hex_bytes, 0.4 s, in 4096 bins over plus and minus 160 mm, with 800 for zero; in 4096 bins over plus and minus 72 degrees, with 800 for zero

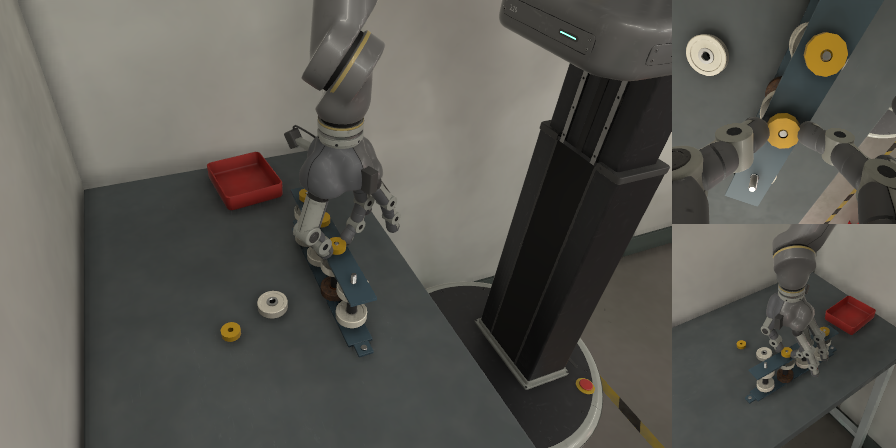R 13 508 584, 0 100 0, 72 0 69, 22, tips 0 -24 175, 30 95 176, 0 21 177, -30 95 176. Base. Camera 629, 2 63 77, 100 -2 0

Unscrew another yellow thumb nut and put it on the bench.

8048007F88018016E4F3F8007BC81380080080080085882C800800800800800800
